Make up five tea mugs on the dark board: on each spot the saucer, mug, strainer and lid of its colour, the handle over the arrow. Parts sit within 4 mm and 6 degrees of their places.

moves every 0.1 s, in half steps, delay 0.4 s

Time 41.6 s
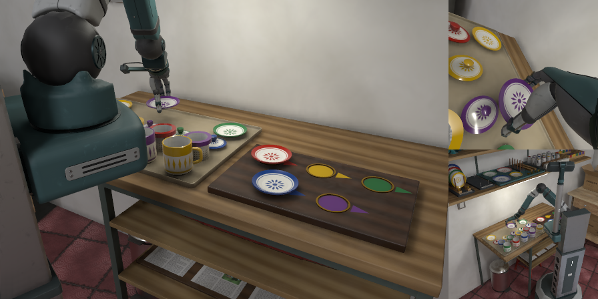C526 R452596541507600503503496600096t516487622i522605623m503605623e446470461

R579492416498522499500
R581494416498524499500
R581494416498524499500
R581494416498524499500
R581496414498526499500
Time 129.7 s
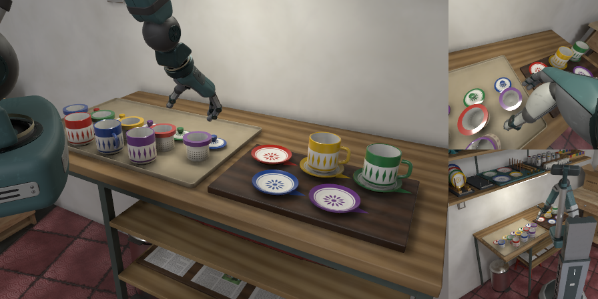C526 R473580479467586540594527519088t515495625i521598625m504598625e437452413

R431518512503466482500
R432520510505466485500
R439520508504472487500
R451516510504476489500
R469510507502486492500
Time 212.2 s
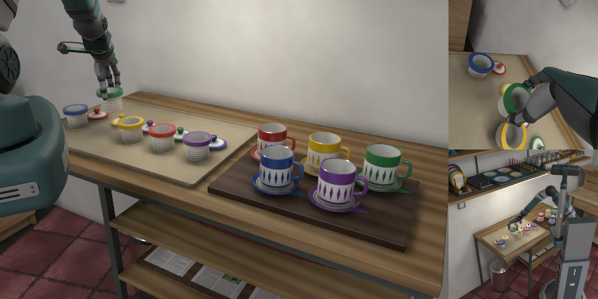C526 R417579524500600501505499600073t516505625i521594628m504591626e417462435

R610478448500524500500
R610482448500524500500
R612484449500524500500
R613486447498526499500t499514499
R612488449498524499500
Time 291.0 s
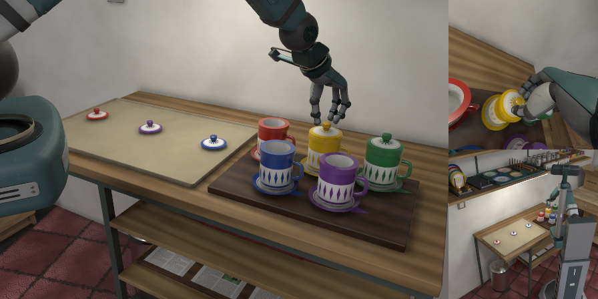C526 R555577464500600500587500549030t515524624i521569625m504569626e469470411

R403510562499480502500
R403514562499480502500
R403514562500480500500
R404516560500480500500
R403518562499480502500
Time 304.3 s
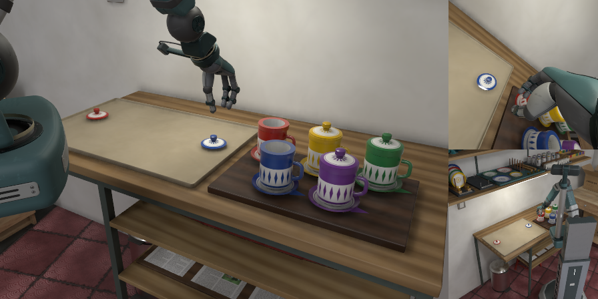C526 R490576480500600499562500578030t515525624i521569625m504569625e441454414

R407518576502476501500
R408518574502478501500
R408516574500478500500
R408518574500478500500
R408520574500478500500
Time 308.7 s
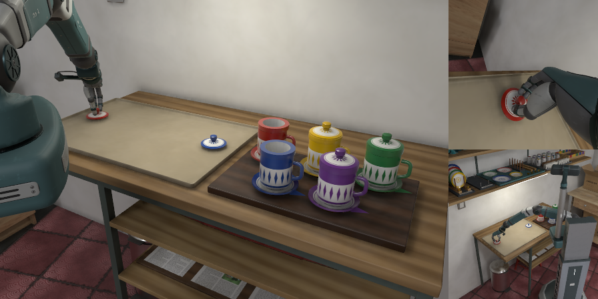C526 R387610564500600500488500599023t516528624i521566625m504565625e403510462

Rt500498500i500495500m499500500
Rt500501500i500499500m500499500
Rt500506499i500497499m500498499
Rt501511497i499496498m500496498
Rt501509498i499496498m500497498
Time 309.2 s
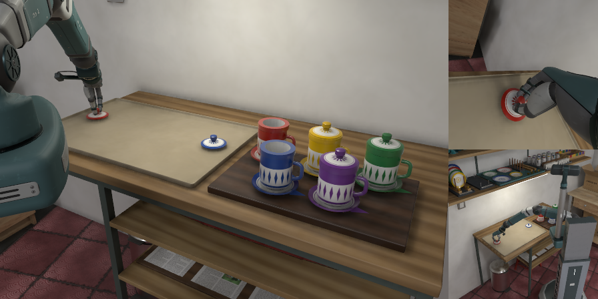C526 R387610564500600500488500599015t515530624i521559626m504559626e403510462

hold
Ri500495498
hold
hold
hold
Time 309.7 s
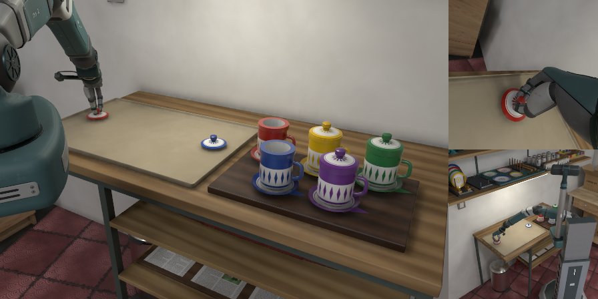C526 R387610564500600500488500599013t515531624i521559625m504559625e403510462

hold
R501498498
R503488499
R506474495
R526464483500504500500
R551458470500508500500
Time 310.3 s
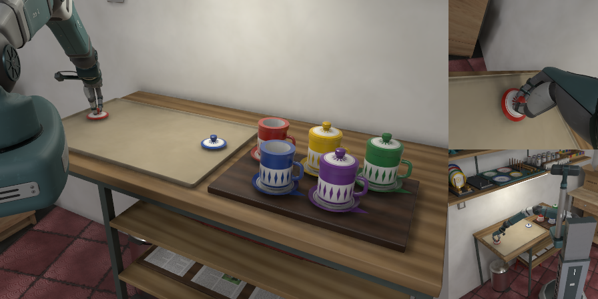C526 R387610564500600500488500599013t515531624i521558625m504559625e403510462

R572456457500510500500t500509498m500496499
R581456448500512500500t500511497i499494498
R588458446500514500500t500512497
R593460445498514499500m501495498
R593464445498516499500t501512497i500492498m501494498
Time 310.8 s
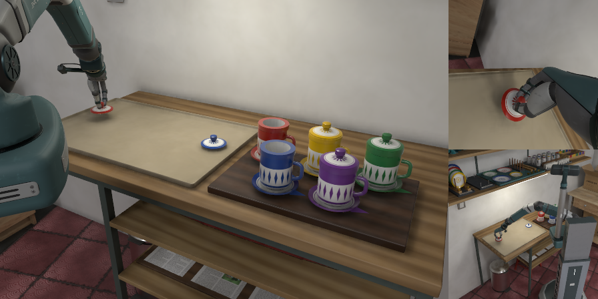C526 R396601559500600500492500600013t515531624i521558625m504559625e408497459

R593466445498516499500
R595468444498516499500
R598470442498518499500
R598472442500518500500
R595474444500518500500
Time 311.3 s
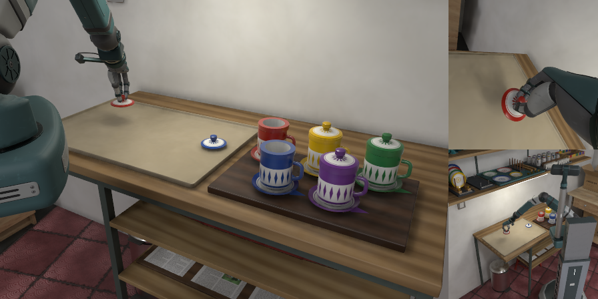C526 R419591544500600500506500600012t515531624i521558625m504559626e418479450

R595474444498518499500
R598476442498520499500
R598478442500520500500
R600480441500520500500
R600480441498520499500
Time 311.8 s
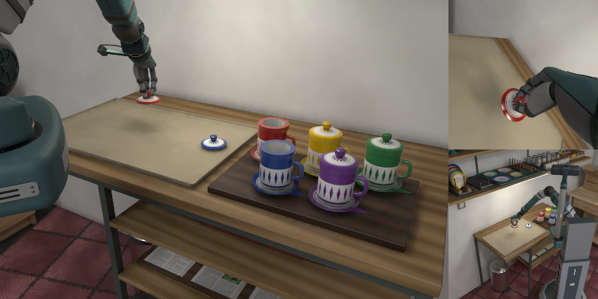C526 R446583528500600500524500597012t515531624i522557625m504559626e427469440

R598482440498522499500
R598484440500522500500
R600486441500522500500
R600488441500522500500t500512496i499496498m500493497
R598492440498522499500
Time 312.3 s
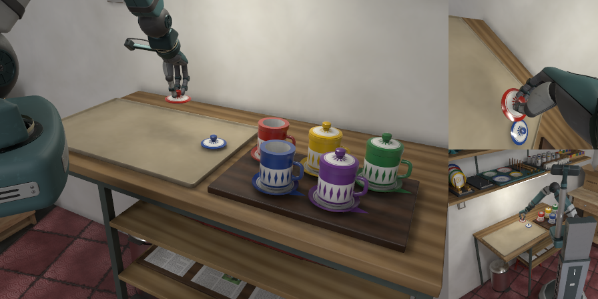C526 R468579515500600500540500591011t515532624i521556625m504559626e436463430

R599492439498522499500
R601492439501522498500
R601496439501522498500
R599498439498520499500
R596502440498520499500
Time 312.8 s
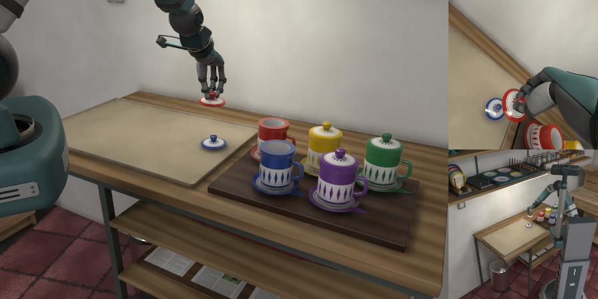C526 R494576500499600500558501581011t516532624i521556625m504559626e445461423

R594504441500520500500
R581506450501518498500
R565506459501514498500
R540506473
R519504485
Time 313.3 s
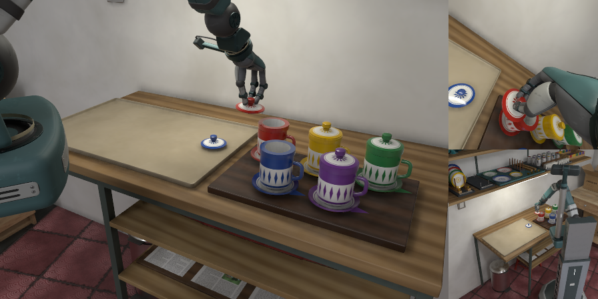C526 R518576485499600500573501569011t516532624i521556625m504559626e454463418

R508502494500502500500
R505500497
R503500497
hold
hold
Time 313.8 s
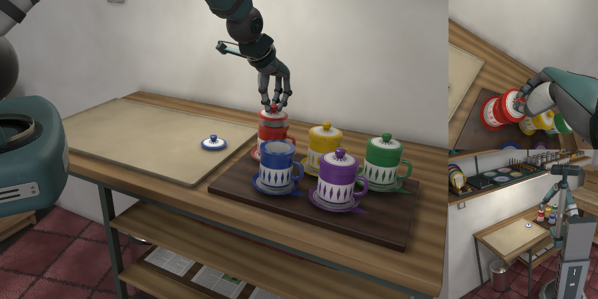C526 R528577479500600500577500564011t516532624i521556625m504559626e458465417

hold
R499504502499496497500
R499508502497494495500
R497516503497492495500
R497522503497492495500t499512497i500496499
R497520501
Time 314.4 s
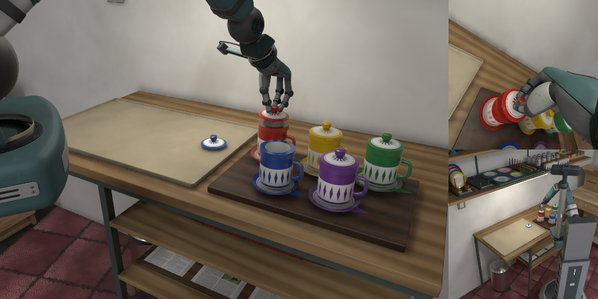C526 R528577479500600500577500564011t516532624i521556625m504559626e459465417

R497512501
hold
R500502500
hold
hold
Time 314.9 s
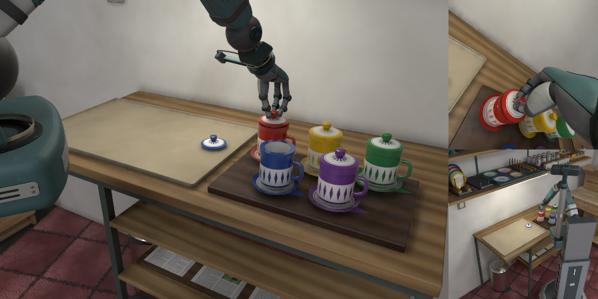C526 R528582479504600498573498568011t515532624i521557625m504559626e460467418

Rt499509497i500497499m501494497
Rt500503499i500499500m500498499
Rt500499500i500501500m500501500
Rt500497500i500503500m500503500
Rt500495500i500505500m500505500
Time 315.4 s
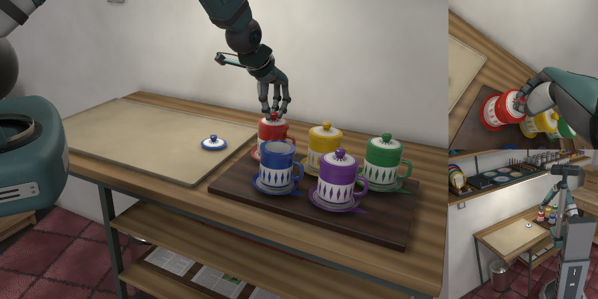C526 R528582480504600498573498568011t515532624i521557625m504560626e460467418

Rt500491500i500512500m500510499
Rt500494500i500510500m500507499
Rt500498500
Ri500502500
hold
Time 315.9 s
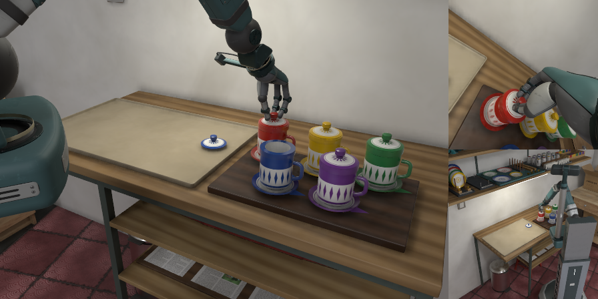C526 R528582480504600498573498568022t515527624i521562625m504565626e460467418

Rm500499500
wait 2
R500488500
R497474501500498500500
R482460511500496500500
R463458524499492502500
R441478540499488502500
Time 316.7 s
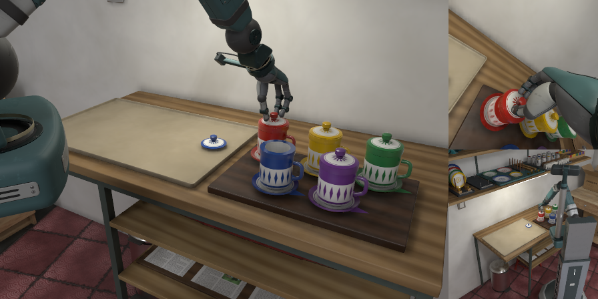C526 R528582480504600498573498568029t515525624i521569625m504569625e460467418

R427504553501486503500
R421530557501486503500
R420544557501486503500
R423556553501486503500
R428562551501486503500
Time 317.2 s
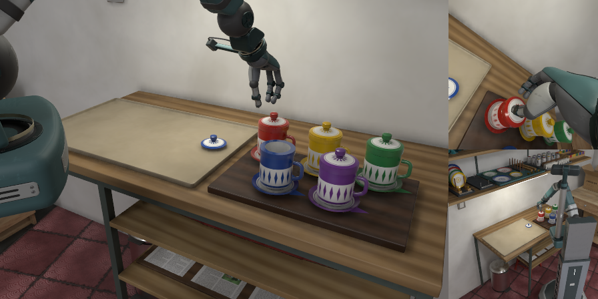C526 R519575486503600498569499573029t515525624i521569625m504568625e453463419

R433568548501488503500
R440566544501488503500
R449560535501490503500
R463548526
R479530514502496501500
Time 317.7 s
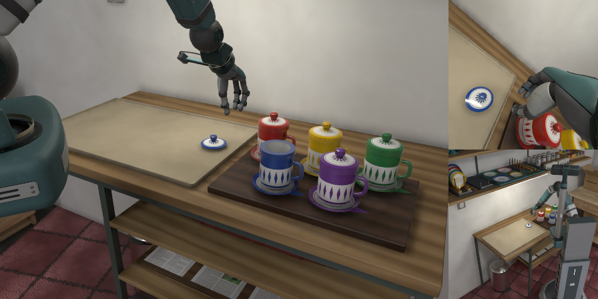C526 R500588499501600499559500581029t515525624i521569625m504568625e451469430

R489516507500498500500
R495506503
R497502501
hold
hold
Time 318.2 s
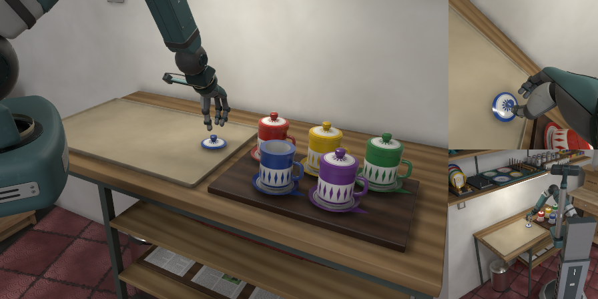C526 R490601506500600500554500584029t515525624i521569625m504568625e450476437

hold
R501510498
R501522498
R500534500
R500540500
R500532500
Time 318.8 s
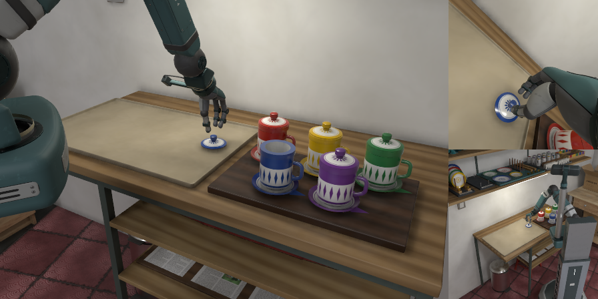C526 R489602506500600500554500584029t515525624i521569625m504568625e450477438

R500518500
hold
hold
hold
Rt500505500i500496500m500495500
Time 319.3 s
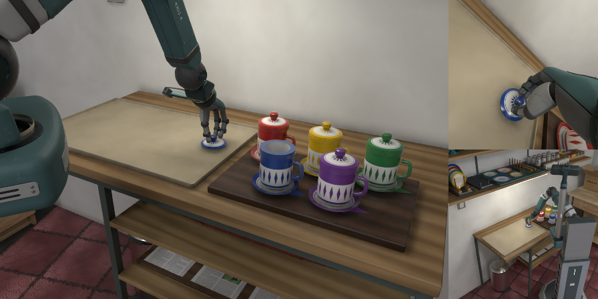C526 R489610506500600500554500584029t515525624i521569625m504568625e452482441

hold
Rt500505500i500496500
Rt500504500i500496500m500495500
Rt500504500i500496500m500495500
Rt500504500i500496500
Rt500502500i500496500m500495500
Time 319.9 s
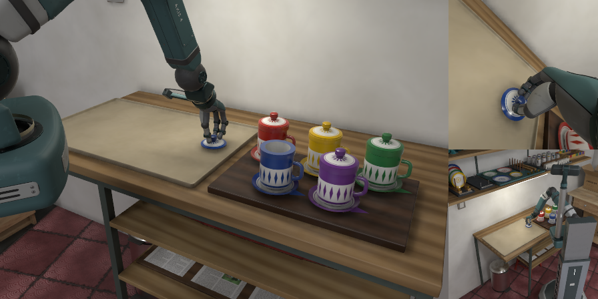C526 R489610506500600500554500584021t516529624i521565625m504564625e452482441

Ri499500500m500499500
Rt500506498i499498499m500498499
Rt500512496i499495498m501498498
Rt501514496i500492498m501496498
Ri500492498
Rm500495498
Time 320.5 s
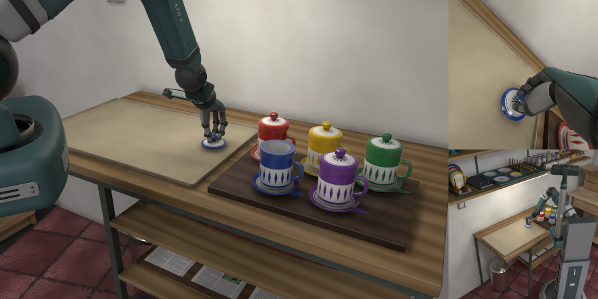C526 R489610506500600500554500584015t516531625i521562625m504560626e452482441

hold
hold
Rt501510497i500494498
Rt500508497i500495498m500496498
hold
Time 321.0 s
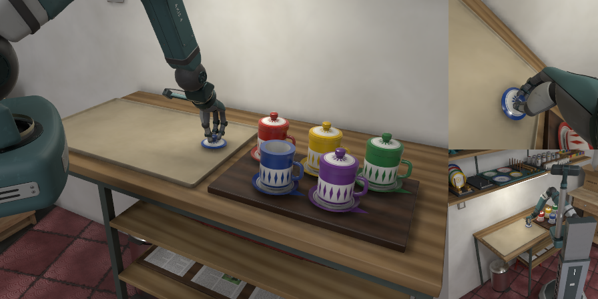C526 R489610506500600500554500584012t516533624i521561625m504560625e452482441

R500494500m500496499
R501480498
R505462489500502500500
R514444475500504500500
R525430460500508500500
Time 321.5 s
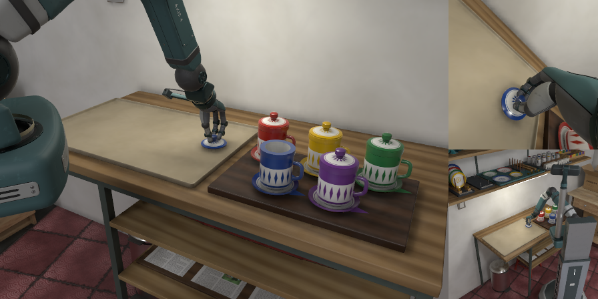C526 R489610506500600500554500584013t515533624i522561625m504560625e452482441

R532422445500512500500t501511497i499494498m501496498
R537422434500514500500t501512497i499493498
R542426427500516500500m501495498
R547432423497516501500m500495498
R550440419497518501500
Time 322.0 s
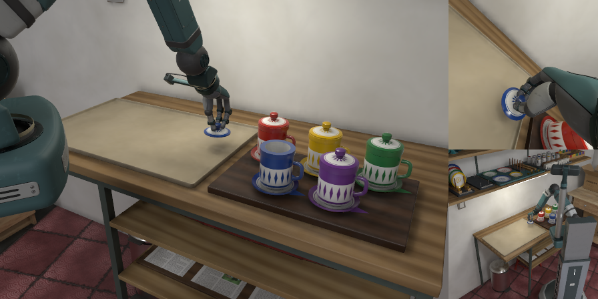C526 R494595499500600500558500581013t515533624i521561625m504560626e451470431

R552448414500520500500
R553456410500522500500
R556464407498522499500
R559476403498522499500
R559490403498524499500
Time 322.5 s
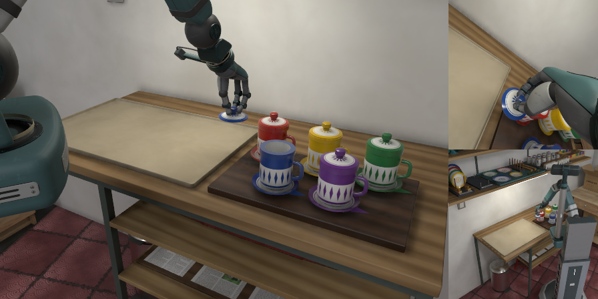C526 R506578479500600500570500571012t515533624i521561625m504560625e448458415

R559502403500524500500
R553514412500522500500
R542524427498516499500
R528524450498510499500
R517514472500506500500
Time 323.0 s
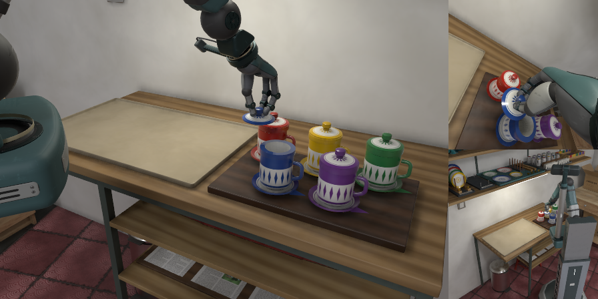C526 R520573455500600501584500555012t515533624i521561625m504560625e450454403

R509508486
hold
R501502496500500500500
hold
R500500500
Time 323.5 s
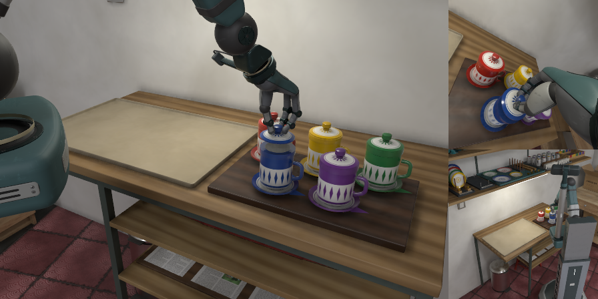C526 R527577444500600500588500547012t515533624i521561625m504560625e455456401

hold
hold
R500506500
R500512500
R500518500
R499520497
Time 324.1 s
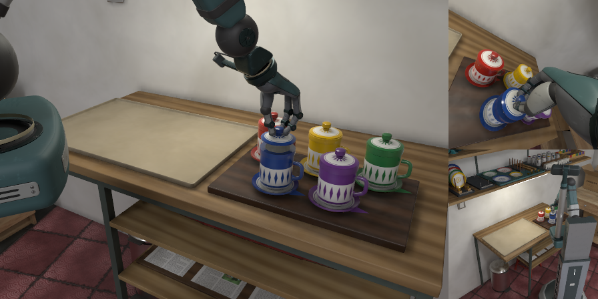C526 R527578443500600500589500546012t515533624i521561625m504560625e455456401

R499518497
R500510500
hold
hold
hold
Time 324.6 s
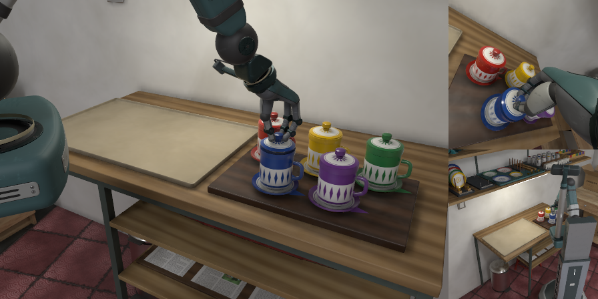C526 R527582443500600500589500546012t515533624i521561625m504560625e457458402

Rt501506499i500496499m500497499
Rt501500500i500499500m500499500
Rt500498500i500502500m500502500
Rt500496500i500504500m500505500
Rt499493500i500508500m500510500
Rm500508500
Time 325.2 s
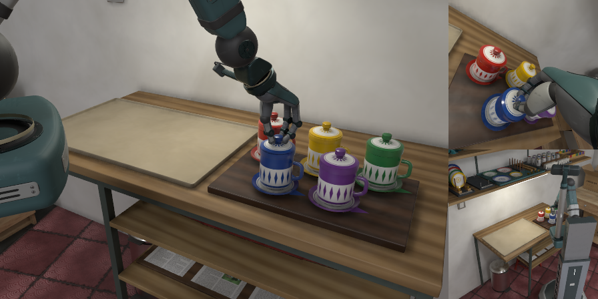C526 R527582443500600500589500546013t516533624i521561625m504560625e458458403

Ri500504500
Rm500501500
hold
hold
hold
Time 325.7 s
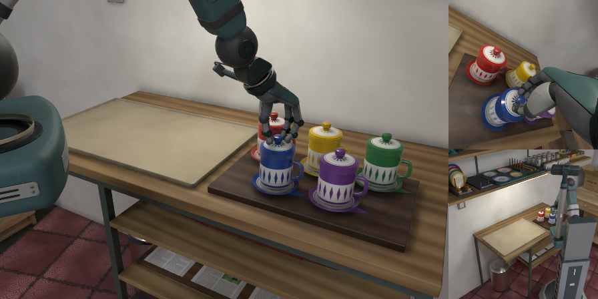C526 R527582443500600500589500546028t515526625i521569625m504569626e458458403

hold
R500490500t500489500i500511500m500511500
R500476500t500477500i500523500m500519500
R501454498499500502500t500474500i500525500m500525500
R501436498496500507500
R501424496491500516500
R502420492488502526500
R502424492485502529500
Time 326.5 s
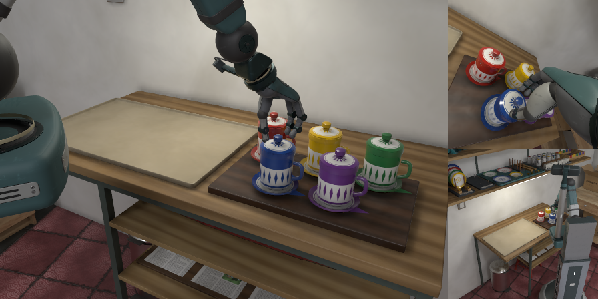C526 R527578443499600500589501546066t515507625i521588626m504586626e455456401

R502432492485502527500
R502444492488502524500
R500456494490502520500
R501474496494500513500
R501488498
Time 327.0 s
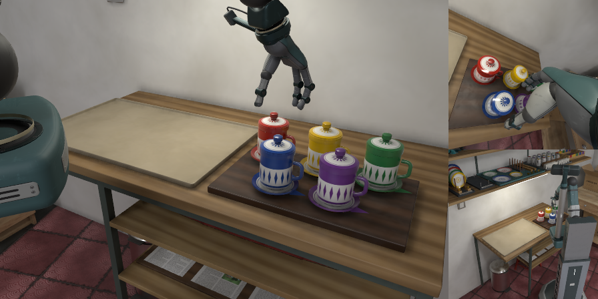C526 R526558441479597489587523544084t515497625i521595625m504596626e448451397

R501496498499500502500
hold
hold
hold
hold
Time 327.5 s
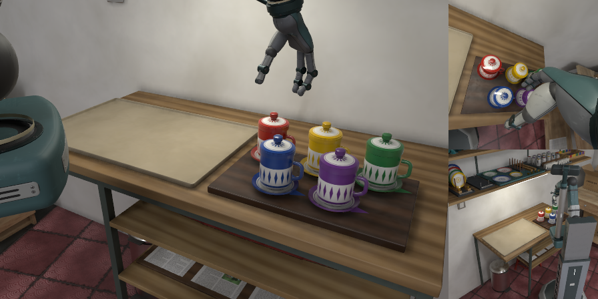C526 R526551440470594485584534542084t515497625i521595625m504596626e449452397

hold
hold
hold
hold
hold
